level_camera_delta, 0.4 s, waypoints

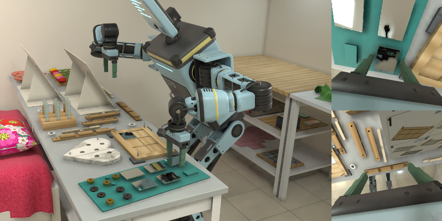R -263 514 1963, 0 100 0, -46 0 89, 110. L 59 700 1398, 0 100 0, -54 0 84, 72. Base. Camera 727, 1 34 94, 100 -3 0

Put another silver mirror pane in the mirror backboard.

L500500500500500500473 B500500500
